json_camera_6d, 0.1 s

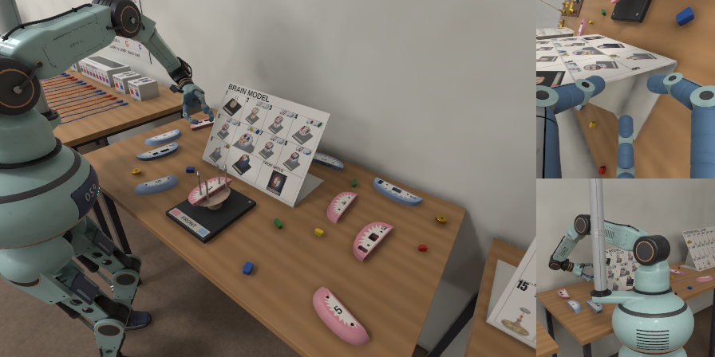R -243 -233 1106, 48 82 -32, -34 51 79, 51, tips 0 -33 145, 29 17 145, -30 17 145. Base. Camera 598, 4 -81 -58
{"arm": {"position": [-0.243, -0.233, 1.106], "rotation": [-0.809, 0.274, -0.520, -0.336, 0.510, 0.792], "gripper": 0.051, "thumb": [0.000, -0.033, 0.145], "index": [0.029, 0.017, 0.145], "middle": [-0.030, 0.017, 0.145]}, "base": [0.000, 0.000, 0.000]}

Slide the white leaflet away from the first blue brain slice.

{"arm": {"position": [-0.243, -0.232, 1.107], "rotation": [-0.807, 0.276, -0.521, -0.336, 0.510, 0.792], "gripper": 0.056, "thumb": [0.000, -0.035, 0.147], "index": [0.031, 0.018, 0.146], "middle": [-0.032, 0.018, 0.147]}, "base": [0.000, 0.000, 0.000]}
